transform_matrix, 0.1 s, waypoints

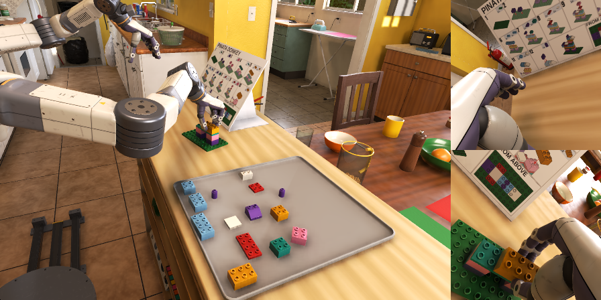R 659 -289 69, 4 -2 -100, 99 -10 4, 25, tips 15 27 124, 23 67 125, 8 67 124, -10 43 56, -22 41 51. L 621 33 250, 0 0 -100, -100 0 0, 96, tips 15 12 123, 21 -106 124, 4 -106 125, -13 -107 122, -28 -104 102. Camera 29 -944 495, 64 59 -50, 69 -72 4
right matrix: 0.103 0.994 0.037 0.659 0.995 -0.103 -0.019 -0.289 -0.015 0.038 -0.999 0.069; gripper: 0.025; thumb: 0.015 0.027 0.124; index: 0.023 0.067 0.125; middle: 0.008 0.067 0.124; ring: -0.010 0.043 0.056; little: -0.022 0.041 0.051
left matrix: 0.002 -1.000 0.003 0.621 -1.000 -0.002 -0.001 0.033 0.001 -0.003 -1.000 0.250; gripper: 0.096; thumb: 0.015 0.012 0.123; index: 0.021 -0.106 0.124; middle: 0.004 -0.106 0.125; ring: -0.013 -0.107 0.122; little: -0.028 -0.104 0.102

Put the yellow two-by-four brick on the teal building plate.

right matrix: 0.099 0.995 0.019 0.659 0.995 -0.098 -0.020 -0.289 -0.018 0.021 -1.000 0.069; gripper: 0.011; thumb: 0.021 0.068 0.104; index: 0.021 0.047 0.118; middle: 0.006 0.045 0.115; little: -0.021 0.041 0.051
left matrix: 0.004 -1.000 -0.001 0.625 -1.000 -0.004 0.000 0.031 0.000 0.001 -1.000 0.248
